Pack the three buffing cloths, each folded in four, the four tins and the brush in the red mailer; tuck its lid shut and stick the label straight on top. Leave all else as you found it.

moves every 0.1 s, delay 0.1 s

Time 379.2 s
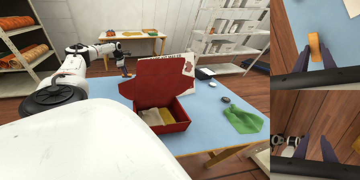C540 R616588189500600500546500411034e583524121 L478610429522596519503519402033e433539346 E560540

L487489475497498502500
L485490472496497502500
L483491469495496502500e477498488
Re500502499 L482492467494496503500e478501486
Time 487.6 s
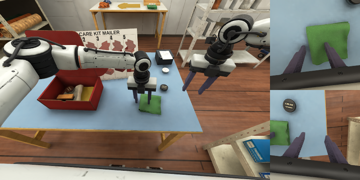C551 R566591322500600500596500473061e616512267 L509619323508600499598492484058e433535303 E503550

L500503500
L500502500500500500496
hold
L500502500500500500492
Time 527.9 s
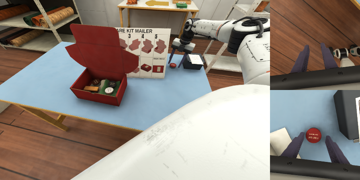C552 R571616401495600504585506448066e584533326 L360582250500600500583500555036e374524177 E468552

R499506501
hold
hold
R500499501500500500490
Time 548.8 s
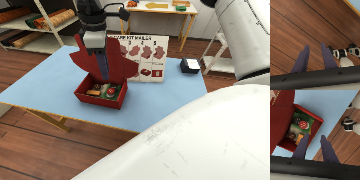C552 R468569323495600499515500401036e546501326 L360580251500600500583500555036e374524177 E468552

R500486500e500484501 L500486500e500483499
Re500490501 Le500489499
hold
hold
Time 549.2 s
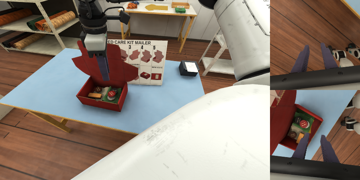C552 R468571323495600499515500401036e546502327 L360582250500600500583500555036e374524177 E468551

hold
hold
hold
B500500505
B499500514
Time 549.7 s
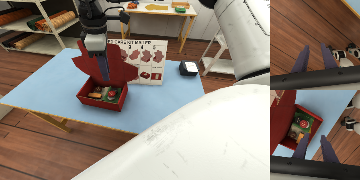C552 R468570323495600499515500401036e546502327 L360581250500600500583500555036e374524177 E468552

B498500525
B497500534
L500500498 B497500542
R499500500 B497500550
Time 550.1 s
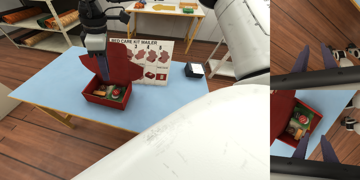C552 R468570323495600499515500401036e544502327 L360581250500600500583500555036e375524174 E468552

B496500557
R499500499 B496500563
L500500499 B495499569
B495499574
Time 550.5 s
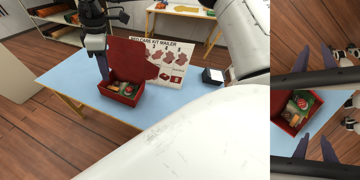C552 R467570323495600499515500401036e543502327 L360581250500600500583500555036e375524173 E468552

B495500577
B495500579
B494500580
B494499580
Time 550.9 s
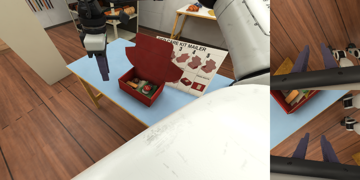C552 R467570323495600499515500401036e543502327 L360582250500600500583500555036e376524172 E468552

B495499578
B495500575
B495500572
B495500568
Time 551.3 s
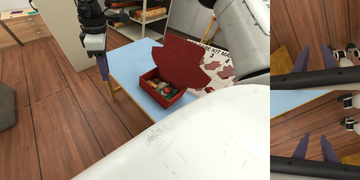C552 R467570323495600499515500401036e543502327 L360581250500600500583500555036e375524172 E468552

B496500562
B496500555
L500500501 B497499547
B497499539
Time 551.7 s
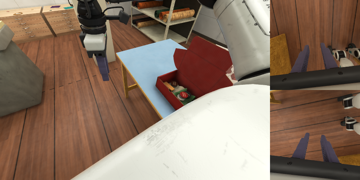C552 R467570323495600499515500401036e544502327 L360582250500600500583500555036e375524174 E468552

R501500501 B498500530
L500500501 B499501521
B499500512
R501500500 L500500502 B502500504
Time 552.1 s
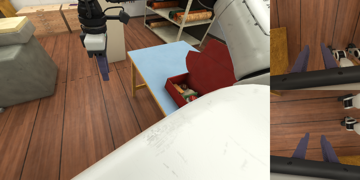C552 R468570323495600499515500401036e546502327 L360582250500600500583500555036e374524177 E468552

B509500500
R500500501 B519500499
B530500500
B540500501
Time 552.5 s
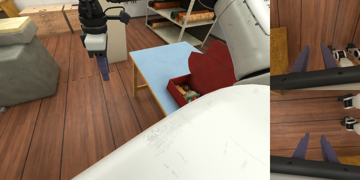C552 R468570323495600500515500401036e545502329 L360581251500600500583500555036e373524179 E468551

B549500501
B555500501
B560500501
B564500501
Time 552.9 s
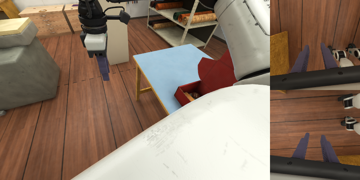C552 R468570323495600499515500401036e544502330 L360581251500600500583500555036e372524180 E468551

B566500500
B566500500
B564500501
B560500501
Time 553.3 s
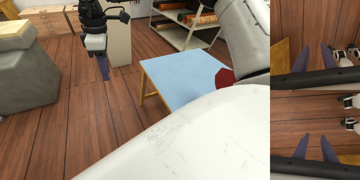C552 R468570323495600499515500401036e545502329 L360581251500600500583500555036e372524180 E468552

B555500501
B548500500
B540500500
B530500500
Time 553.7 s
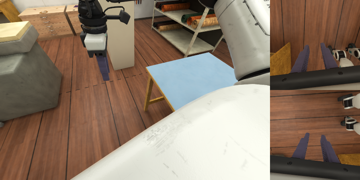C552 R468570323495600499515500401036e546502328 L360582250500600500583500555036e373524179 E468552

B520500501
B510500500
B502500498
B499500493
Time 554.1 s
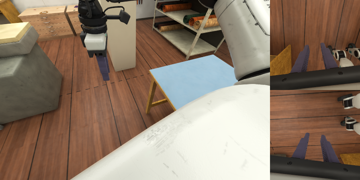C552 R468570323495600499515500401036e547502326 L360582251500600500583500555036e374524177 E468552

B500500488
B501500481
B502500475
R501500501 B502500469
